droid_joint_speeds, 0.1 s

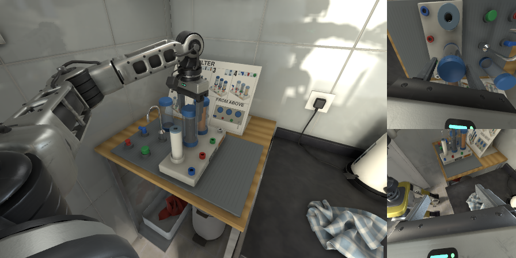R joints 60 60 -24 108 -56 89 -40, 387 -192 1177, 5 80 -59, 100 0 7, 110. L joints 86 62 -72 87 -93 104 -159, 468 380 1032, 0 0 -100, 7 100 0, 68. Torso joints 422. Base. Head 41 35. Camera 107 57 1312, 62 53 -58, 65 -76 0

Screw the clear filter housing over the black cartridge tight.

[0.00, 0.00, 0.00, 0.00, 0.00, 0.00, 0.00, 0.00, 0.13, 0.02, -0.18, 0.01, 0.07, -0.06, 2.05, 0.38, -0.001, 0.000, 0.000, 0.00, 0.00, 0.00]
